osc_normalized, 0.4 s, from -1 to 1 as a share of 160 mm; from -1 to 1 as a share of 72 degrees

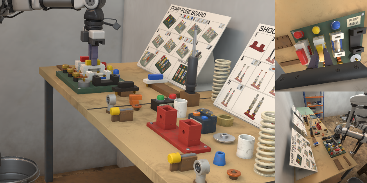R 634 -141 841, 1 0 -100, -57 -82 -1, 17. Base. Camera -728 -1085 1208, 84 46 -28, 50 -87 6

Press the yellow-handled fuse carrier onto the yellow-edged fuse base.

[0.001, 0.000, 0.093, 0.000, 0.000, 0.000, 0.99, 0.000, 0.000, 0.000]
